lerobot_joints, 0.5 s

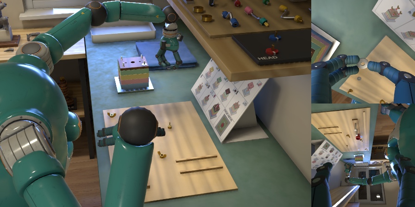R joints 41 66 39 128 132 -102 -105, 302 -243 332, 8 76 -64, -100 10 -1, 126, tips 0 -75 146, 12 74 147, -12 74 147. L joints 115 74 -101 59 -68 83 -52, 600 444 155, -1 -1 -100, 52 -85 0, 14, tips 0 17 129, 12 -15 130, -12 -15 130. Torso joints 416. Base. Camera 173 -983 877, 21 83 -52, 97 -25 0
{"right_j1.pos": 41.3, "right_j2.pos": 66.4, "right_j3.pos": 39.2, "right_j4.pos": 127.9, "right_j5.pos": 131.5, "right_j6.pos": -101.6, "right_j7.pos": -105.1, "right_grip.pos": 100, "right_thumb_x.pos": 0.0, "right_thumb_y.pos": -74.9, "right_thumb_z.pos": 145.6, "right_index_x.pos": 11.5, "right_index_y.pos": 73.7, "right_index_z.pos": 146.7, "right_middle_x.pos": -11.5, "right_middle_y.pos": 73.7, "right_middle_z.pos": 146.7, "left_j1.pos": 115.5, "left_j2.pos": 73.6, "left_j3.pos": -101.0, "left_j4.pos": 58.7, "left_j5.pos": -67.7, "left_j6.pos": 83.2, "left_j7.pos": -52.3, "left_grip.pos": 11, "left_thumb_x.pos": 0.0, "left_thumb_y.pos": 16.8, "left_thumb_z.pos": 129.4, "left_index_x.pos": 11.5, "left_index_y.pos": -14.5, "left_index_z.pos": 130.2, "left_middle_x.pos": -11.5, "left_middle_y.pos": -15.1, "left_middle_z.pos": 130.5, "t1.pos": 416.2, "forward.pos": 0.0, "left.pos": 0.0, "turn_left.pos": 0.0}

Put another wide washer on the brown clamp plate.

{"right_j1.pos": 41.2, "right_j2.pos": 66.4, "right_j3.pos": 39.3, "right_j4.pos": 128.0, "right_j5.pos": 131.6, "right_j6.pos": -101.6, "right_j7.pos": -105.0, "right_grip.pos": 100, "right_thumb_x.pos": 0.0, "right_thumb_y.pos": -74.9, "right_thumb_z.pos": 145.6, "right_index_x.pos": 11.5, "right_index_y.pos": 73.6, "right_index_z.pos": 146.8, "right_middle_x.pos": -11.5, "right_middle_y.pos": 73.6, "right_middle_z.pos": 146.8, "left_j1.pos": 115.5, "left_j2.pos": 73.7, "left_j3.pos": -101.0, "left_j4.pos": 58.7, "left_j5.pos": -67.7, "left_j6.pos": 83.2, "left_j7.pos": -52.3, "left_grip.pos": 0, "left_thumb_x.pos": 0.0, "left_thumb_y.pos": 14.4, "left_thumb_z.pos": 128.0, "left_index_x.pos": 11.5, "left_index_y.pos": -12.5, "left_index_z.pos": 129.4, "left_middle_x.pos": -11.5, "left_middle_y.pos": -12.7, "left_middle_z.pos": 129.2, "t1.pos": 416.2, "forward.pos": 3.9, "left.pos": 36.9, "turn_left.pos": 3.7}
